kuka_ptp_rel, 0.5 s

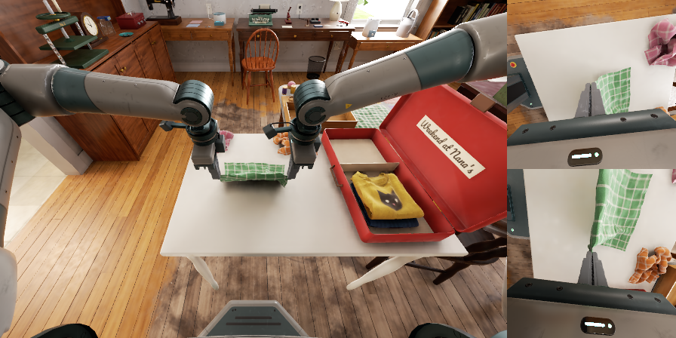R joints 114 30 -118 123 -88 66 -1, 520 -120 131, 12 0 -99, 99 0 12, 1. L joints 99 34 -100 123 87 -82 -1, 519 117 132, 12 -1 -99, 99 0 12, 2. Torso joints 643. Base. Head 0 48. Camera 135 0 587, 67 0 -75, 0 -100 0

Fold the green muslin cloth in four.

R: PTP_REL {A1 -2.79, A2 -1.12, A3 -1.70, A4 10.25, A5 -11.57, A6 0.36, A7 14.81}
R: GRIP(0.0)
L: PTP_REL {A1 -2.65, A2 -0.60, A3 -2.79, A4 9.94, A5 -8.16, A6 -0.07, A7 11.49}
